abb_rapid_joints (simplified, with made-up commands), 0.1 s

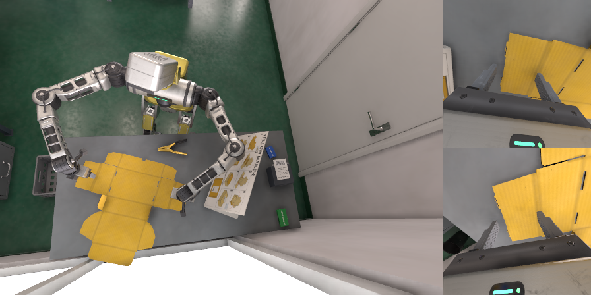R joints 93 50 -98 86 -85 83 -144, 503 -279 27, 1 5 -100, 3 100 5, 80. L joints 103 38 -113 83 105 -75 40, 514 208 27, 0 -5 -100, -3 -100 5, 80. Torso joints 355. Base. Camera 630 198 1268, -32 12 -94, -18 96 19
T_ROB_R: MoveAbsJ [93.4,50.2,-97.7,85.5,-85.1,83.2,-143.6], v10, fine, tool0;
T_ROB_R: g_MoveTo 80.2;
T_ROB_L: MoveAbsJ [103.4,37.8,-113.4,83.2,104.9,-74.7,39.7], v10, fine, tool0;
T_ROB_L: g_MoveTo 80.2;
Set_torso [355.4];
Set_base [0.0,0.0,0.0];

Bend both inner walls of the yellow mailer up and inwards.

T_ROB_R: MoveAbsJ [92.5,49.6,-98.0,85.5,-85.6,82.4,-143.2], v40, fine, tool0;
T_ROB_L: MoveAbsJ [102.3,37.0,-113.5,82.7,104.4,-73.9,40.1], v50, fine, tool0;
Set_base [-0.1,0.0,0.0];
